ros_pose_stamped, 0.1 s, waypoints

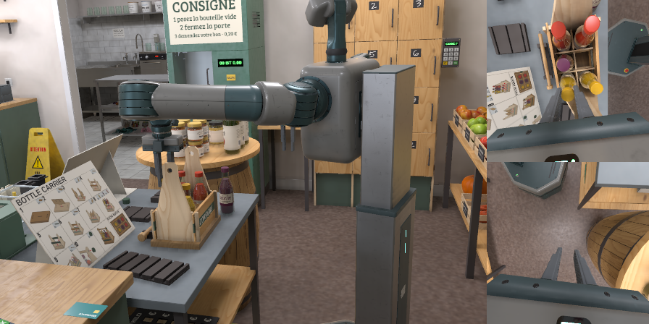R 491 -490 154, 0 0 -100, 98 20 0, 30. L 547 287 213, 1 0 -100, -94 -33 -1, 29. Base. Camera -540 1442 724, 53 -80 -28, -84 -54 -5
right_pose: {position: {x: 0.4912, y: -0.4904, z: 0.1541}, orientation: {x: 0.633, y: 0.774, z: 0.000, w: 0.001}}
right_gripper: {position: 0.0299}
left_pose: {position: {x: 0.5475, y: 0.2870, z: 0.2128}, orientation: {x: -0.816, y: 0.579, z: -0.003, w: 0.002}}
left_gripper: {position: 0.0290}
base: {forward: 0.0000, left: 0.0000, turn_left: 0.000}

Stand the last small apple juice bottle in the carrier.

right_pose: {position: {x: 0.4912, y: -0.4903, z: 0.1542}, orientation: {x: 0.636, y: 0.772, z: -0.001, w: 0.000}}
left_pose: {position: {x: 0.5476, y: 0.2875, z: 0.1970}, orientation: {x: -0.816, y: 0.579, z: -0.001, w: -0.001}}
left_gripper: {position: 0.0191}
base: {forward: 0.0000, left: 0.0001, turn_left: 0.000}
